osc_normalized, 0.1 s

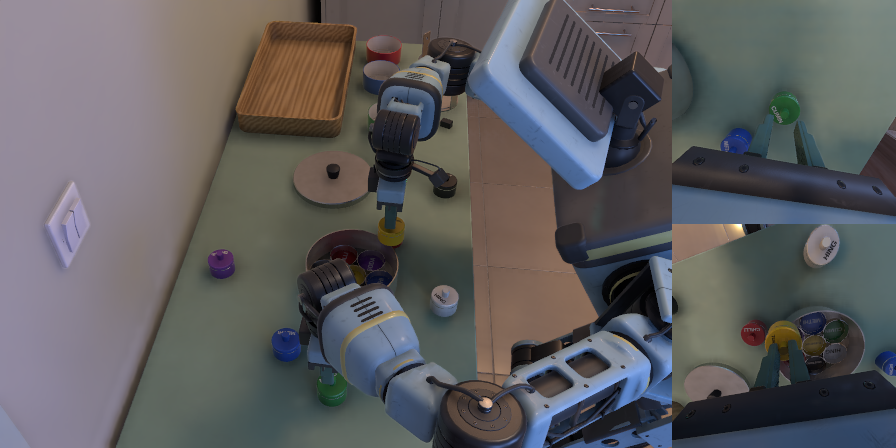R 467 -67 132, -1 0 -100, 1 100 0, 13. L 534 249 83, 0 0 -100, 0 100 0, 30. Base. Camera 419 854 1049, 12 -69 -71, -99 -16 -1

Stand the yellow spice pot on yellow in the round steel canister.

[0.097, 0.075, -0.013, 0.000, 0.000, 0.000, 0.84, 0.000, 0.000, 0.000, 0.000, 0.000, 0.000, 0.46, 0.000, 0.000, 0.000]
